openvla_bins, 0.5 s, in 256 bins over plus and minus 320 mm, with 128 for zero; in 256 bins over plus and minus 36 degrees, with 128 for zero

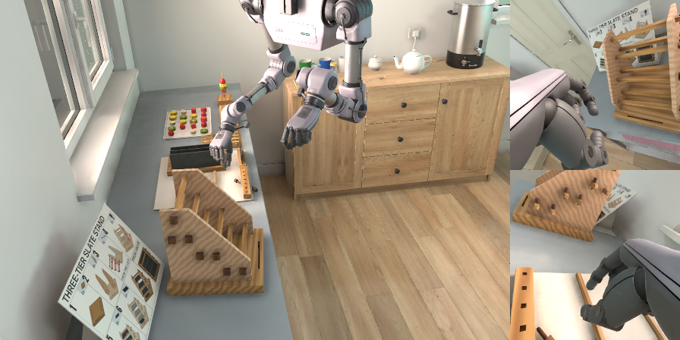R -121 -24 2009, 11 97 23, -52 25 -82, 10, tips 15 28 125, 22 64 126, 5 44 75, -11 40 66, -27 38 60. L 130 -66 1514, 2 90 44, 70 -32 64, 11, tips 15 -28 108, 22 -65 109, 5 -44 74, -11 -40 66, -27 -38 59. Base. Camera 1083, -6 -86 -50

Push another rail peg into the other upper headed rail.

131 129 145 138 186 95 27 128 128 128 128 128 128 128 128 128 128 128 128 128 128 128 128 128 128 128 128 128 27 128 128 128 128 128 128 128 128 128 128 128 128 128 128 128 128 128 128
